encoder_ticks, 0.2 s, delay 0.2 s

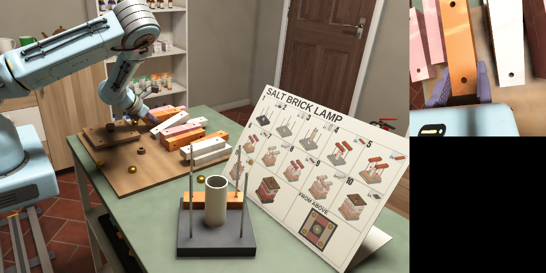R joints 17 66 50 125 61 -78 153, 570 142 62, 71 -1 -70, -1 -100 1, 40. Torso joints 574. Base. Camera 119 -842 544, 51 73 -46, 83 -56 2
2242,2796,2613,3475,2739,1165,3787,40,574,0,0,2048

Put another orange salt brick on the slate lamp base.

2302,2659,2675,3525,2841,1215,3756,30,575,0,0,2048
